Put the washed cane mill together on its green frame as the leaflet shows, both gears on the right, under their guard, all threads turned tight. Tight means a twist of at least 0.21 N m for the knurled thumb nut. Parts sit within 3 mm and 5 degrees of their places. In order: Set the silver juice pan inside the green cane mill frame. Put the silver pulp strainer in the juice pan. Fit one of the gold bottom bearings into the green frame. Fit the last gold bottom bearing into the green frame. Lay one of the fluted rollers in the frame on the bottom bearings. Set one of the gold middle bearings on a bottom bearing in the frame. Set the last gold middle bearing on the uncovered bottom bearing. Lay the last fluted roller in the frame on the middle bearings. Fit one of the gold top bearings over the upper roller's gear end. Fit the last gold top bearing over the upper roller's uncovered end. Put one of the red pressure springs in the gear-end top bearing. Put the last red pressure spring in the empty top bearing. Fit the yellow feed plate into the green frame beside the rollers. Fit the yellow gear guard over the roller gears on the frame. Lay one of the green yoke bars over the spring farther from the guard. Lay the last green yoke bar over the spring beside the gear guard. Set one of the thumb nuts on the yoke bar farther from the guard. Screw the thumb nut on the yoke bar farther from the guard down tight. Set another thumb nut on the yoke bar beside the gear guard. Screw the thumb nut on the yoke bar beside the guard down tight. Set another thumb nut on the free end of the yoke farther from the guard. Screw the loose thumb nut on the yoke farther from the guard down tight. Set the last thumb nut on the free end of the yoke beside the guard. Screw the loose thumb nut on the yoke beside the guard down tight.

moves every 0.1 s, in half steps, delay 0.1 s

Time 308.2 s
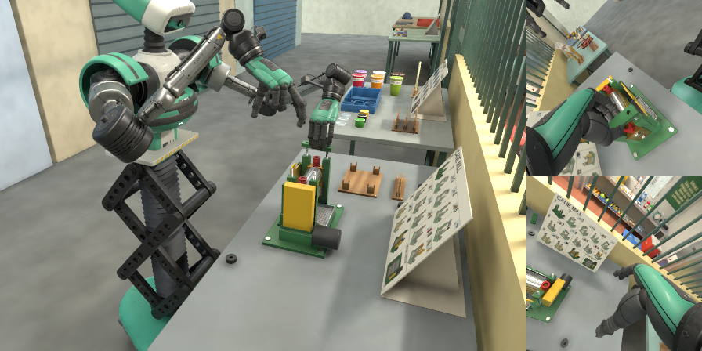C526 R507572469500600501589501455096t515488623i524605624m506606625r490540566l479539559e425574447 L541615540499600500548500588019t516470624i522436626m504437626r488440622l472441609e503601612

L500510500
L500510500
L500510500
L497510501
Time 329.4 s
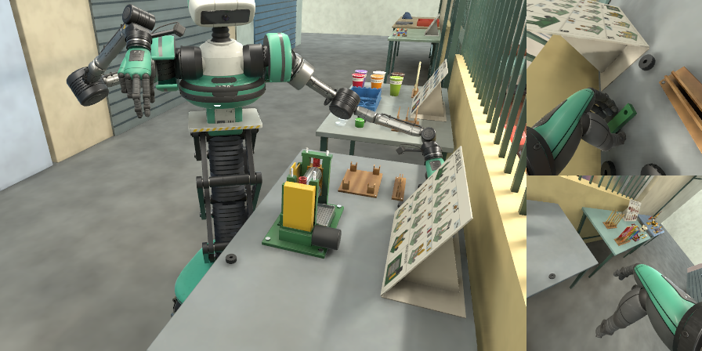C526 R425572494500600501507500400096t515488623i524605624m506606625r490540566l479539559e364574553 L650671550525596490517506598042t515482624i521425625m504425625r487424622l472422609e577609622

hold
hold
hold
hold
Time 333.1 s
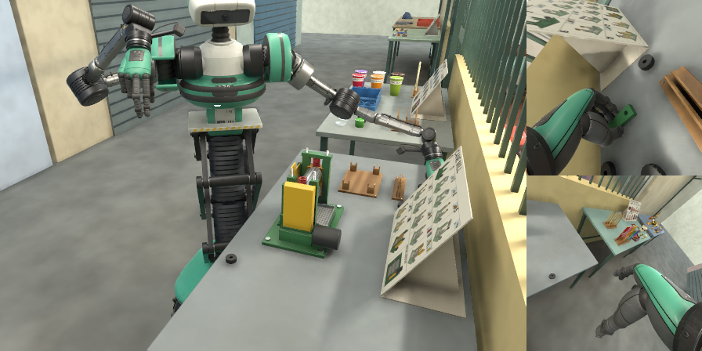C526 R425572494500600501507500400096t515488623i524605624m506606625r490540566l479539559e364574553 L650671550525596489518506598019t515470624i520437626m504437625r488444621l473441609e577608622

hold
L500504500501500504500
L500504500503500511500
L503504499504500514500
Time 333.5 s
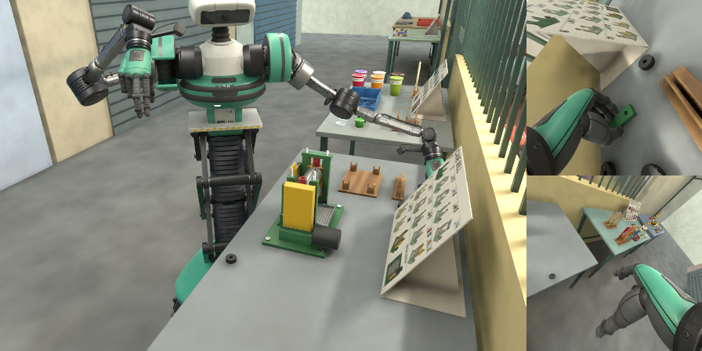C526 R425572494500600500507500400096t515488623i524605624m506606625r490540566l479539559e364574553 L650671550523597489518507598019t514470624i521437626m504437625r488446620l473441609e578607619

L501504498504500514500
L498504499503500509500
L498504499r500499501
L499502502
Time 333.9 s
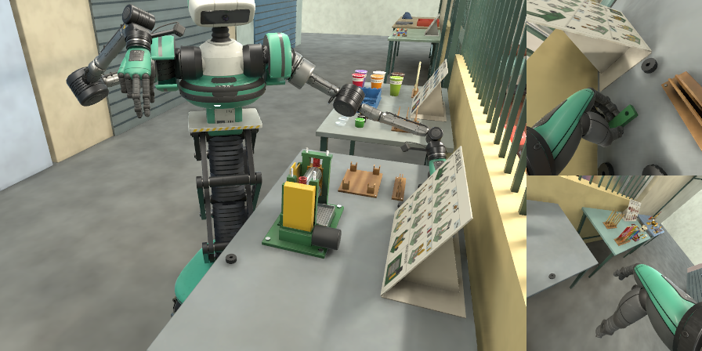C526 R425572494500600500507500400096t515488623i524605624m506606625r490540566l479539559e364574553 L650671550515598491517506598019t515470624i521437626m504437625r488446619l473441609e579602613

L499498502
L499494502
L499486502t502480493i499513496
L497480503t501485495i499510497m500505498
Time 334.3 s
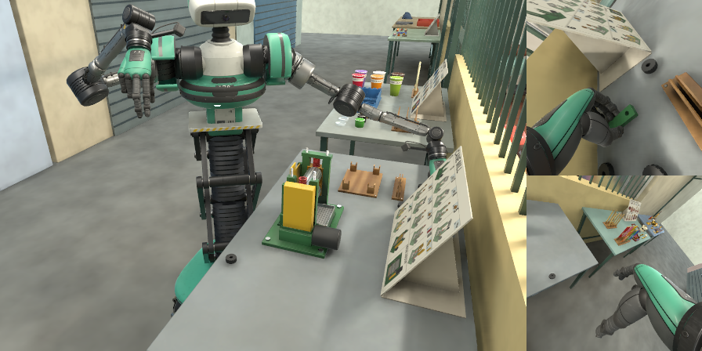C526 R426572494500600501507501400096t515488623i524605624m506606625r490540566l479539559e364574553 L650670550515599492517506598019t515470624i521437626m504437625r488446620l473441609e579603614

L495474503
L492474504i500511497
L490476505m500503499
L492484504t502483495i500513496
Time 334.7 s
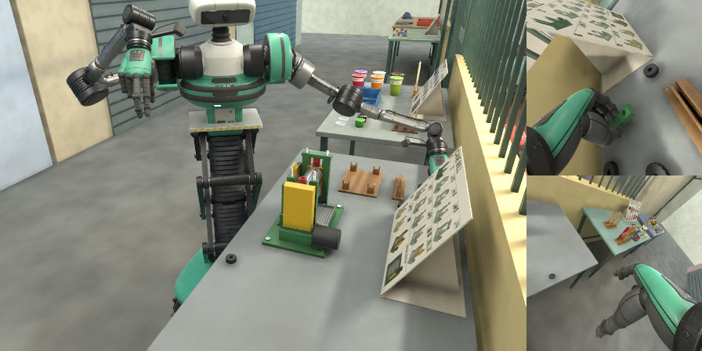C526 R426572494500600501507501400096t515488623i524605624m506606625r490540566l479539559e364574553 L649666550515599492518505598018t514470624i521436626m504438625r488445621l473441609e579605619

L497490501t502481494i499514495m500503499
Lt503479493i499516494m501504498
hold
L497498501i499515495
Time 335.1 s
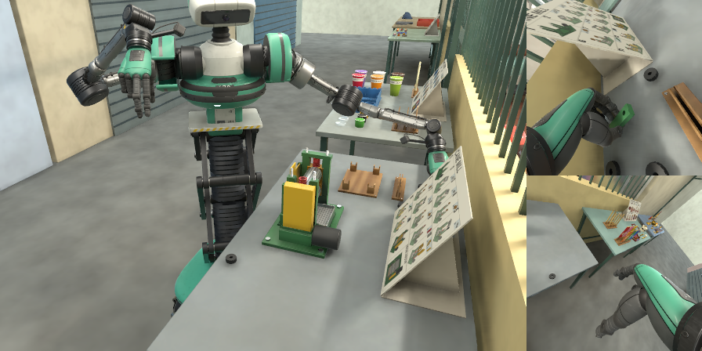C526 R426572494500600501507501400096t515488623i524605624m506606625r490540566l479539559e364574553 L648664551515599492518506598017t514469624i522436626m504438625r488445621l473441609e579605622

Lm500505498
hold
hold
L496480501
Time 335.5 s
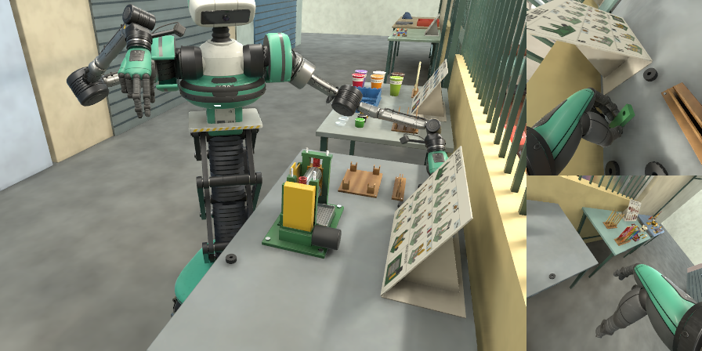C526 R426572494500600501507501400096t515488623i524605624m506606625r490540566l479539559e364574553 L648664551515599492518506598017t514469624i522436626m504438625r488445621l473441609e579605622

L487462502498500499500
L464452501496502499500
L437454494496504499500
L416456487497508497500t505479493
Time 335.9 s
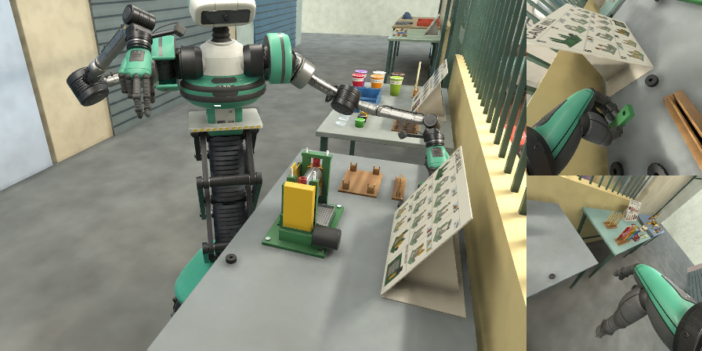C526 R426572494500600501507501400096t515488623i524605624m506606625r490540566l479539559e364574553 L642657550516598490519507598017t514469624i522436626m504438625r488445621l473441609e578607633

L403462482497510497500
L394470477497510497500
L392476475496512499500
L391480472496512499500
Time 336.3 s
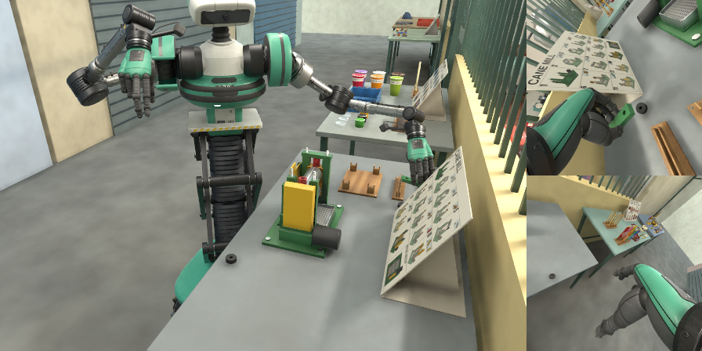C526 R426572494500600501507501400096t515488623i524605624m506606625r490540566l479539559e364574553 L621650546518597487526508596017t515469624i522436626m504438625r488445621l473441609e573612644

L392484468495512496500e487510519
L394486465495512496500i498516494m500504499
L394486463497512497500
L399486460496512499500
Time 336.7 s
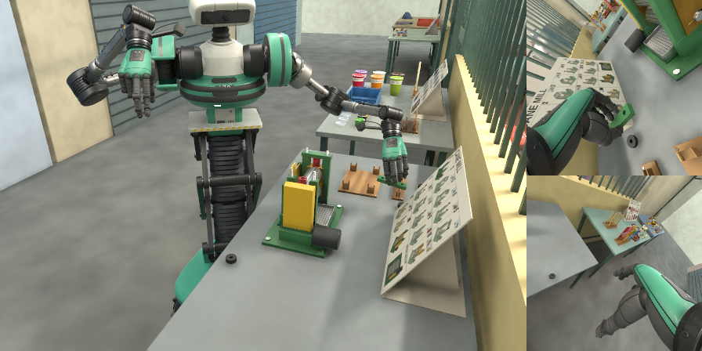C526 R426572494500600501507501400096t515488623i524605624m506606625r490540566l479539559e364574553 L598647539520596483535509593017t515469624i521436626m504438625r488445621l473441609e571614647

L408486461494510498500
L430486468496508499500
L454488480498506499500
L478492491
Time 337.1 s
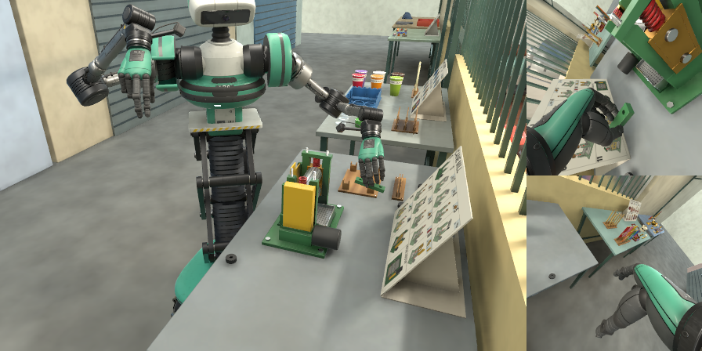C526 R425572494500600501507501400096t515488623i524605624m506606625r490540566l479539559e364574553 L581644531520596480541511591017t515469624i521436626m504438625r488445621l473441609e571615644

L492498497
L498498499
hold
hold
L500498500t502480493
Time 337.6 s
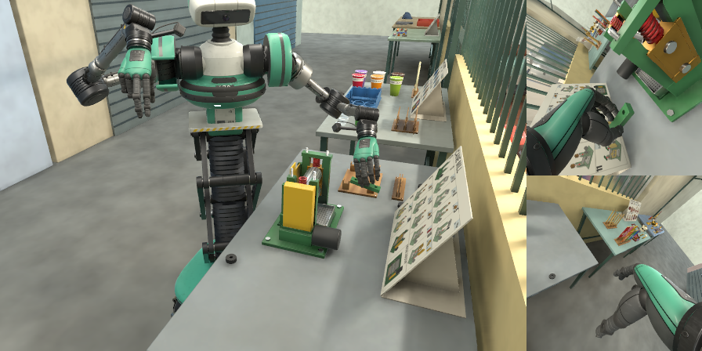C526 R426572494500600501507501400096t515488623i524605624m506606625r490540566l479539559e364574553 L579644530520596479542511590017t515469624i521436626m504438625r488445621l473441609e571615643

hold
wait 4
L499498502
hold
hold
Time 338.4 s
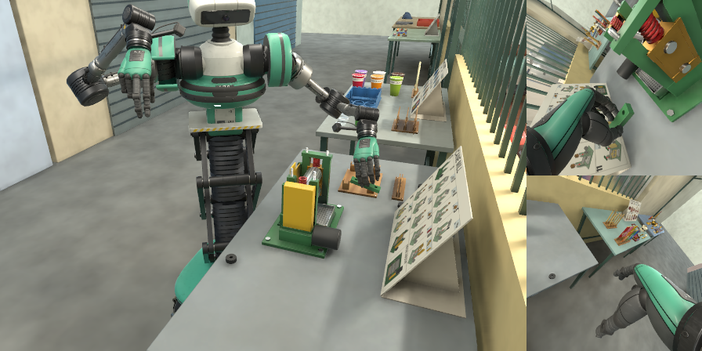C526 R426572494500600501507501400096t515488623i524605624m506606625r490540566l479539559e364574553 L579644531520596479541511590017t515469624i521436626m504438625r488445621l473441609e571615643

hold
B500500503
B502498513
B504496528
B506495542
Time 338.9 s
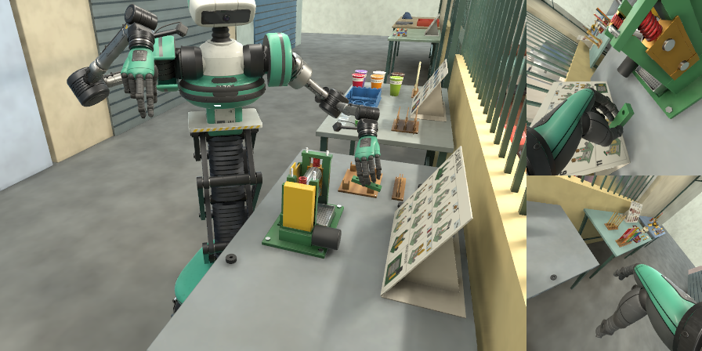C526 R429572493500600500510500401096t515488623i524605624m506606625r490540566l479539559e365574551 L581644533521596480539511591017t515469624i521436626m504438625r488445621l473441609e571615645

B508494554
B509493563
B510492570
B510492574
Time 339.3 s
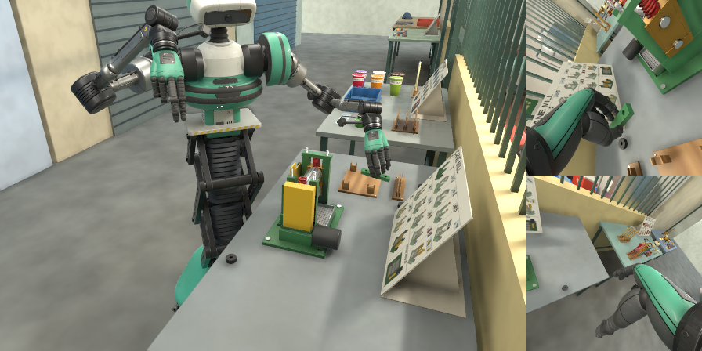C526 R450572485500600501526501404096t515488623i524605624m506606625r490540566l479539559e376574534 L593644551524596483523511597017t515469624i521436626m504438625r488445621l473441609e565615658

B510492574
B510492570
B509492564
L500498500 B508493555
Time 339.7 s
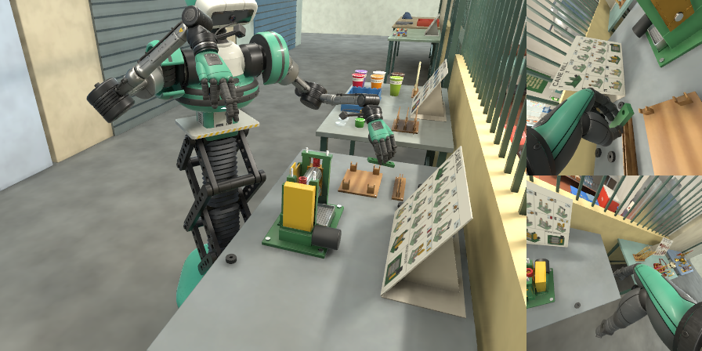C526 R480572481500600501548501412096t515488623i524605624m506606625r490540566l479539559e400574509 L605644579527596489500511599017t515469624i521436626m504438625r488445621l473441609e550615678

B506495543
B504497529
B502499514
hold
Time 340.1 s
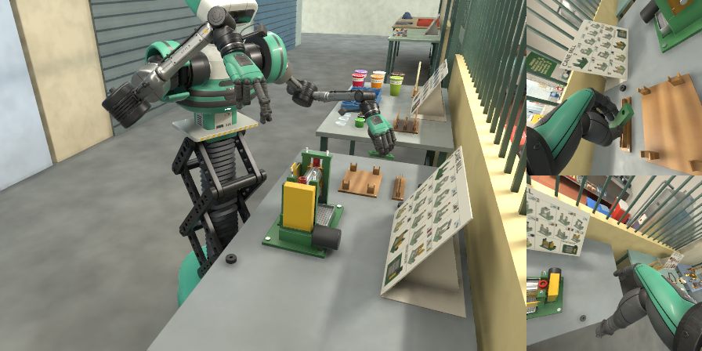C526 R493572481500600501556501417096t515488623i524605624m506606625r490540566l479539559e410574502 L607644590528596492491511599017t515469624i521436626m504438625r488445621l473441609e545615683

hold
hold
L485486487500502500500
L472474472501504498500
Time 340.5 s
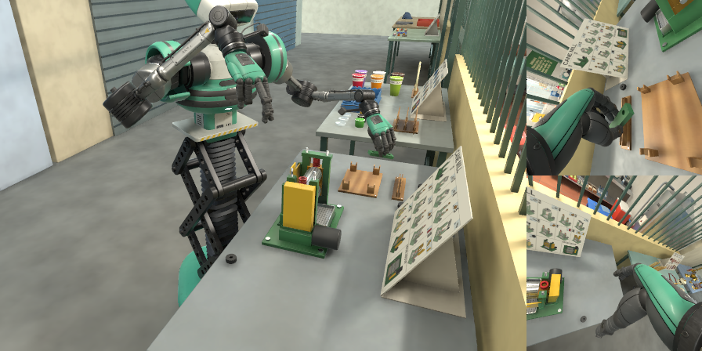C526 R493572482500600501556501417096t515488623i524605624m506606625r490540566l479539559e410574502 L607644590528596492491511599017t515469624i521436626m504438625r488445621l473441609e544615684

L456458454499506496500
L444448441497508495500
L434442434497510495500
L429440430499512496500
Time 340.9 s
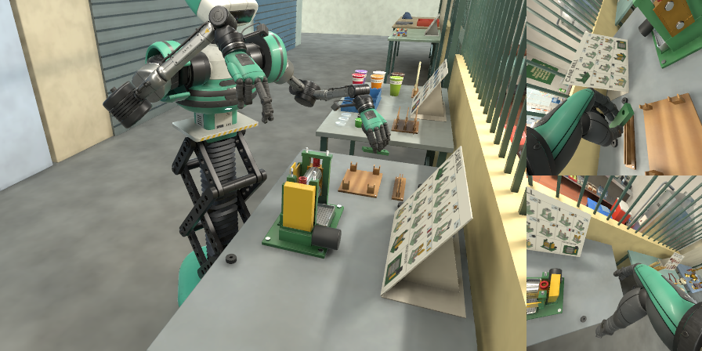C526 R493572482500600501556501417096t515488623i524605624m506606625r490540566l479539559e410574502 L597635579530595490496512599017t515469624i521436626m504438625r488445621l473441609e547614681

L427442429499514496500
L427444429497514495500
L425448428497514495500
L424450426496514494500
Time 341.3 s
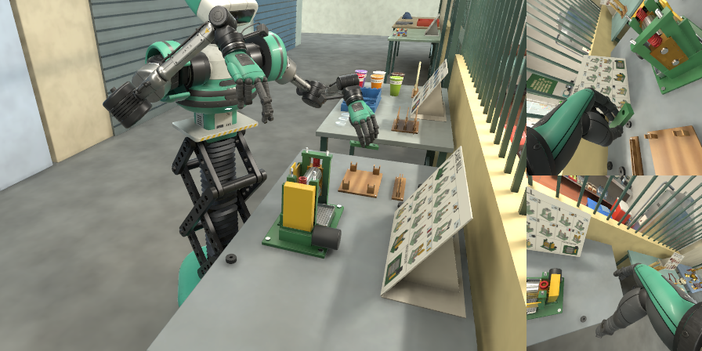C526 R493572482500600501556501417096t515488623i524605624m506606625r490540566l479539559e410574502 L582623564533594487506512599017t515469624i521436626m504438625r488445621l473441609e555612672

L422456425496514494500
L420460423497516495500e510518408
L420466423497516495500e503518404
L421472421496516494500
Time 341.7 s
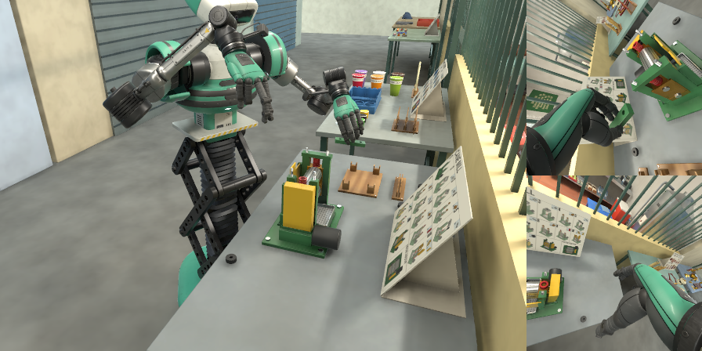C526 R493572482500600501556500417096t515488623i524605624m506606625r490540566l479539559e410574502 L563614546536592481518513597017t515469624i521436626m504438625r488445621l473441609e559615649

L421480421496516494500
L419482420496514494500
L419488420496514494500
L420492418496514494500
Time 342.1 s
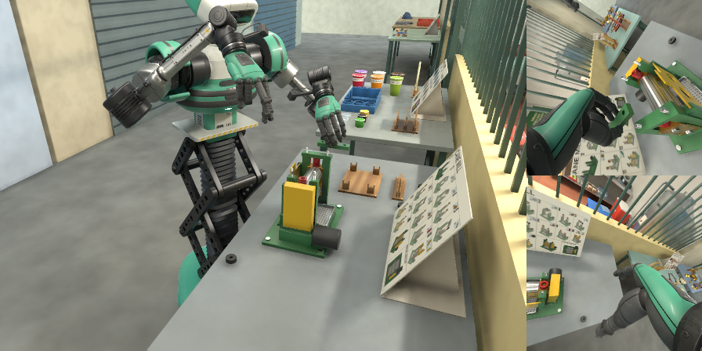C526 R493572482500600501556501417096t515488623i524605624m506606625r490540566l479539559e410574502 L549611530537590476528514595017t515469624i521436626m504438625r488445621l473441609e558616634

L422494417495512496500
L424496420495512496500
L428500425495510496500
L438502433497510497500
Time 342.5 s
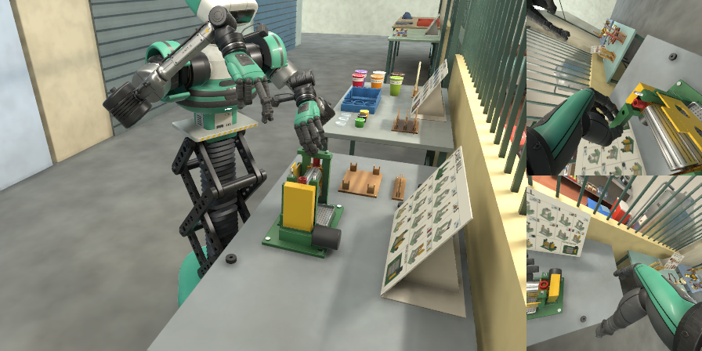C526 R493572482500600501556501417096t515488623i524605624m506606625r490540566l479539559e410574502 L531610511538588470537515592017t515469624i521436626m504438625r488445621l473441609e550615612

L455508451
L474516470498504499500
L489514488
L497506497e505498504
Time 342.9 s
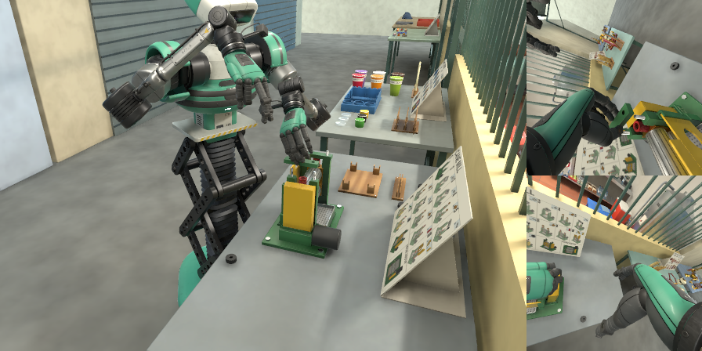C526 R493572482500600501556501417096t515488623i524605624m506606625r490540566l479539559e410574502 L525612503538587469541515590017t515469624i521436626m504438625r488445621l473441609e546614606

Le509494503
hold
hold
hold
L500498500
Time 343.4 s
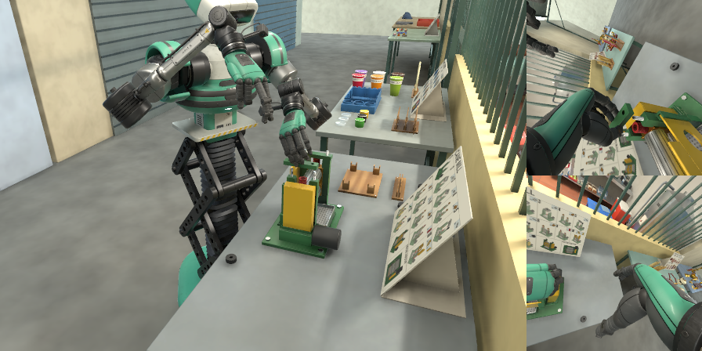C526 R493572482500600501556501417096t515488623i524605624m506606625r490540566l479539559e410574502 L524613502538587468541515590017t515469624i521436626m504438625r488445621l473441609e547613606

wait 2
L502502501
L504506501t501480493i499517494m500503499
L506508502
L506508502
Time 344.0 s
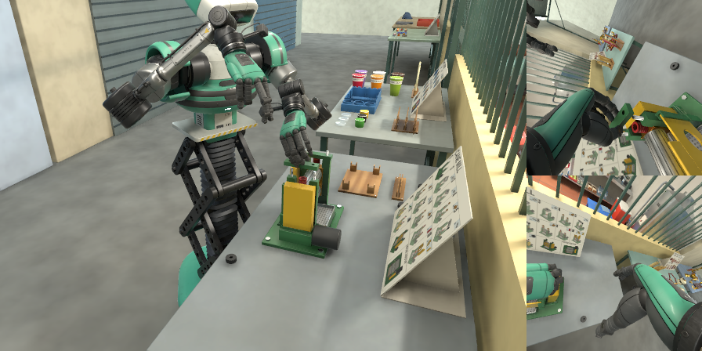C526 R493572482500600501556501417096t515488623i524605624m506606625r490540566l479539559e410574502 L525614502538587468541515590017t514469624i521436626m504438625r488445621l473441609e547614607

L506508502501500498500
L504510501
L502510501
L499510502
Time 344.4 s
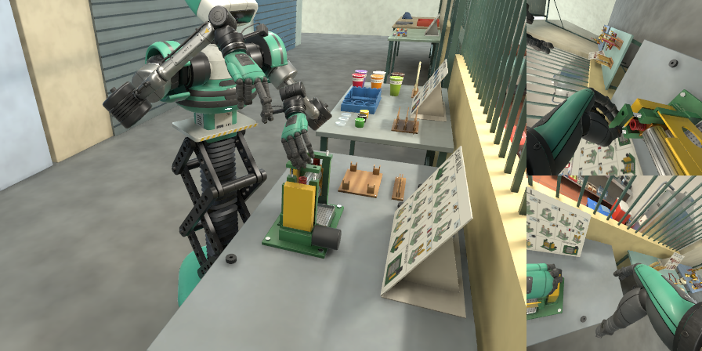C526 R493572482500600501556501417096t515488623i524605624m506606625r490540566l479539559e410574502 L526616503538587468541515590017t513469624i520436626m504438625r488445621l473441609e547615608

L499510502t504481494
L500498500
L502494501
hold
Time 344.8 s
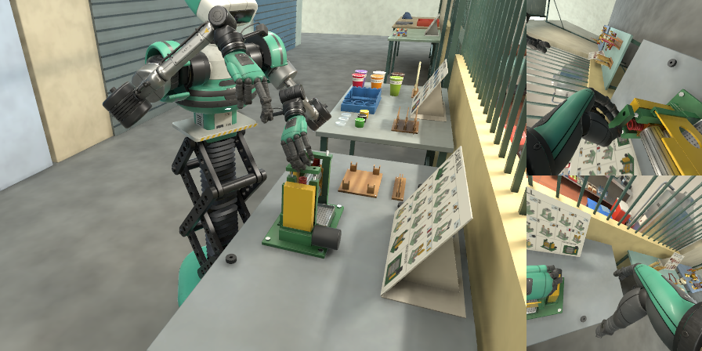C526 R492572482500600501556500417096t515488623i524605624m506606625r490540566l479539559e410574502 L526617503539587468541515590017t513469624i520436626m504437625r488445621l473441609e547615608

hold
hold
hold
L502488501
L502480501
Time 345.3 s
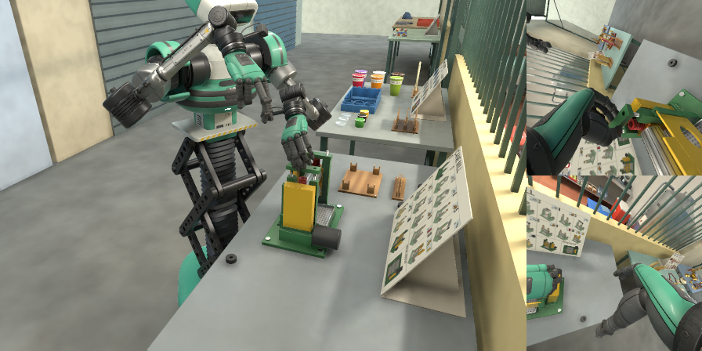C526 R493572482500600501556501417096t515488623i524605624m506606625r490540566l479539559e410574502 L526617503539587468541515590017t513469624i520436626m504438625r488445621l473441609e548614608

L500482500
hold
L499496502t505480493
L499496502
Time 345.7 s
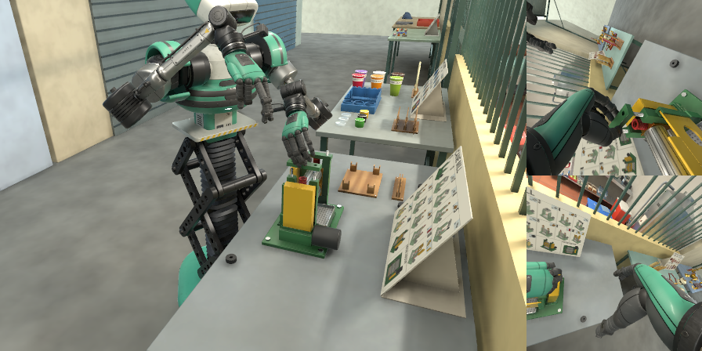C526 R493572482500600501556501417096t515488623i524605624m506606625r490540566l479539559e410574502 L526614503538587468541515590017t513469624i520436626m504438625r488445621l473441609e548614607

hold
hold
hold
L498502499498498499500
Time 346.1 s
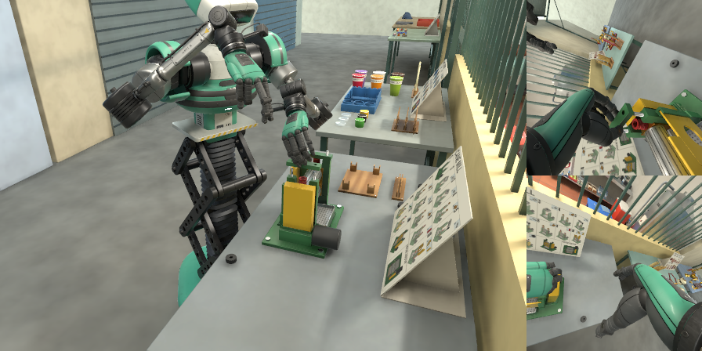C526 R493572482500600501556501417096t515488623i524605624m506606625r490540566l479539559e410574502 L526614503538587468541515590017t515469624i520436626m504438625r488445621l473441609e548614607

L498508499
L497510501
L499510502
L500510500
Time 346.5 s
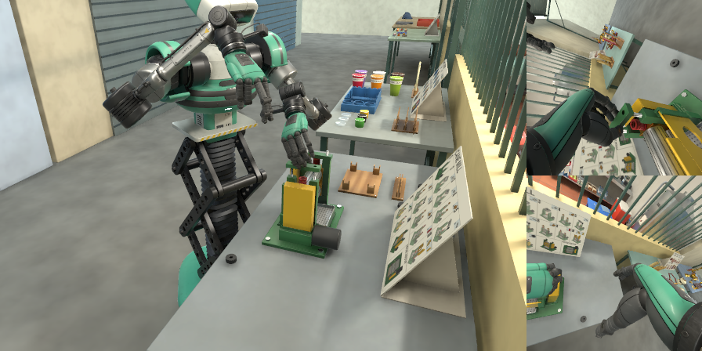C526 R493572482500600501556501417096t515488623i524605624m506606625r490540566l479539559e410574502 L526616503539586468540515590017t515469624i520436626m504438625r488445621l473441609e547615608

L500510500
L500510500t502480493
L498512499
L498510499
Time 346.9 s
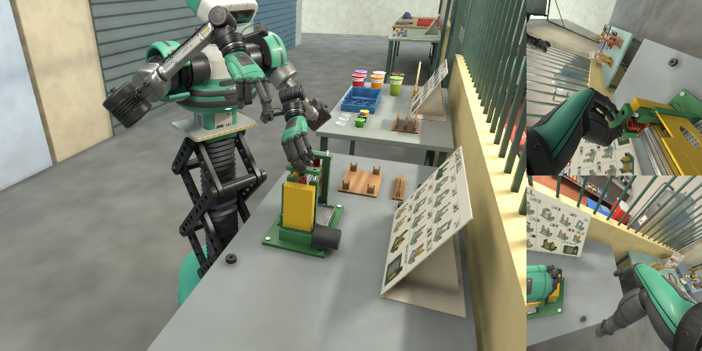C526 R493572482500600501556501417096t515488623i524605624m506606625r490540566l479539559e410574502 L526618503539586468540515590017t515469624i520436626m504438625r488445621l473441609e547615609

L498510499
L500510500
L500510500
L498510499
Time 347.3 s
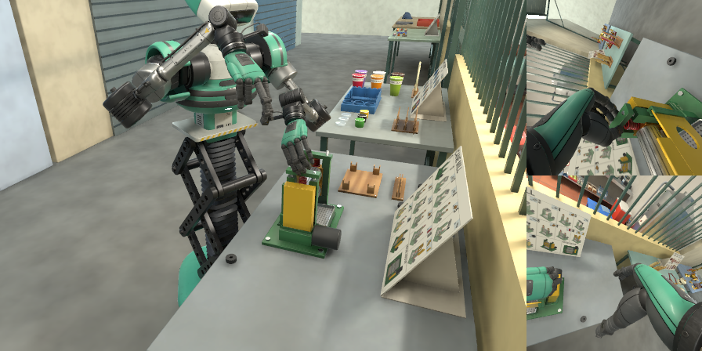C526 R493572482500600501556501417096t515488623i524605624m506606625r490540566l479539559e410574502 L526621503539586468540515590017t514469624i520436626m504438625r488445621l473441609e547616610

L498510499
L498508499
hold
hold
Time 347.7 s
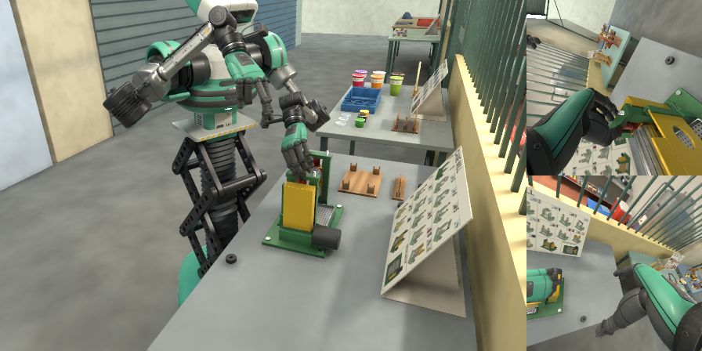C526 R493572482500600501556501417096t515488623i524605624m506606625r490540566l479539559e410574502 L526623503539586468540515590017t514469624i520436626m504438625r488445621l473441609e547617610

Lt503482494i500516494m500502499
Lt501492498i500507498m500501500
Lt500501500i500499500m500499500
Lr500499500l500499500
Lt500501500i500498500m500497500r500498500l500498500
L500498500t500501500i500498500m500497500r500497500l500497500
L500498500500498500500t500503500i500496500m500496500r500495500l500495500
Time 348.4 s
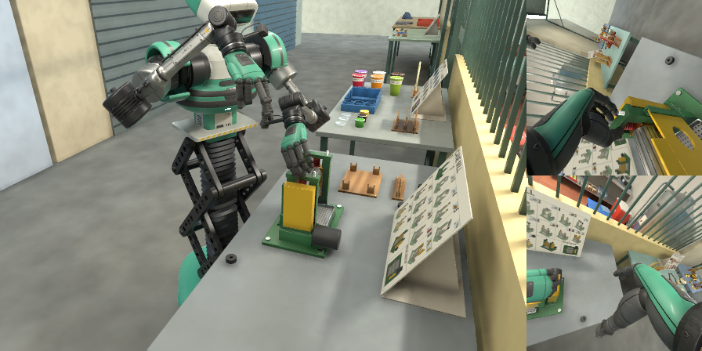C526 R493572482500600501556501417096t515488623i524605624m506606625r490540566l479539559e410574502 L526623503539586468540515590021t514472624i520434626m504437625r488444621l473440609e547617610

Lt501509500i500492500m500490500r500489500l500488500
Lr500484501l500489500
Ll500490500
Lt500502500r499492501l500494500
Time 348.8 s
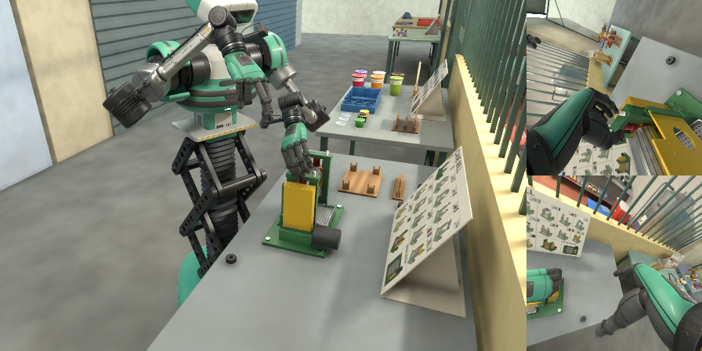C526 R493572482500600501556501417096t515488623i524605624m506606625r490540566l479539559e410574502 L526622502539586468539515591038t515480624i521427626m504427625r488430621l473428610e546617610

R500502500500498500500t500508502i500497501m500497500 L499496502
R496520499500490500500t500513501i500492501m500491500 L499480502
R491542495500478500500t500516501i500489501m500488500 L502462501
R484570491500462500500t500512500i500489500m500488500 L511446506504502506500
